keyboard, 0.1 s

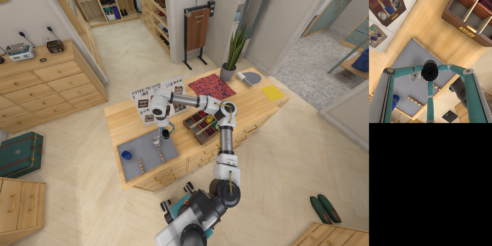R -131 776 393, -1 100 0, 60 1 -80, 46, tips 0 -30 199, 25 14 199, -26 15 199. Camera 925, 0 85 52, 100 0 0

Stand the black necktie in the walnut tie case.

> d24 w2 x15 thumb 0 -1 0 index 2 1 1 middle -2 1 1
